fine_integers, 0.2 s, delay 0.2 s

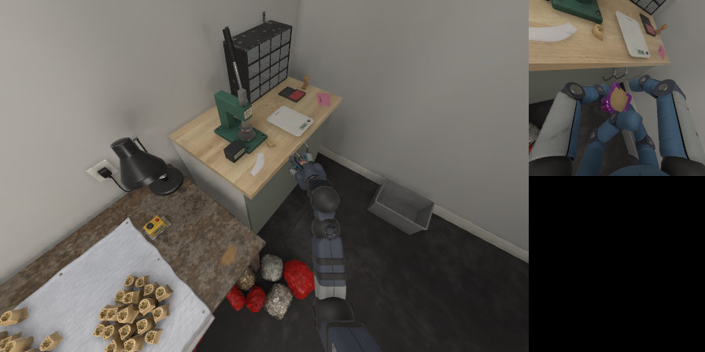R 384 -485 247, 52 -66 -54, -78 -62 0, 32, tips 0 -24 146, 36 0 147, 0 24 149, 21 0 94. Base. Head -52 56. Camera 244 -56 807, 34 -44 -83, -79 -62 0
38374,-48487,24662,22022,-10567,12006,3214,0,-2446,14619,3552,2,14695,-9,2368,14892,2067,0,9431,0,0,0,-9063,9772

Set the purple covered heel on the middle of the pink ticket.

38388,-48500,24680,22031,-10567,12002,1765,0,-1354,14154,3582,2,14724,-2,903,14302,2066,0,9427,2336,-11940,6,-9085,9790
